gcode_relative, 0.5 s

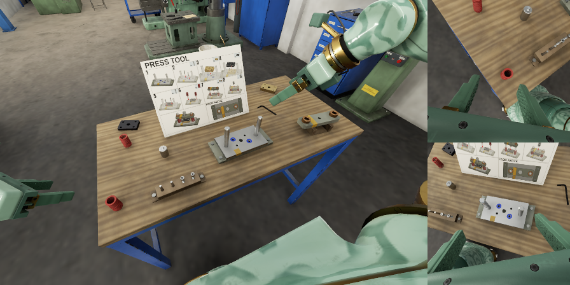R 415 -364 296, 49 28 -82, 45 -89 -4, 110. L 419 232 188, 35 -36 -86, -71 -70 0, 60. Base. Head -23 50. Camera 122 -31 554, 60 -26 -76, -39 -92 0

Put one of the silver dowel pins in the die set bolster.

T1 G91 G1 X7.5 Y38.1 Z-74.0 A-2.6 B1.8 C11.8 S110.0
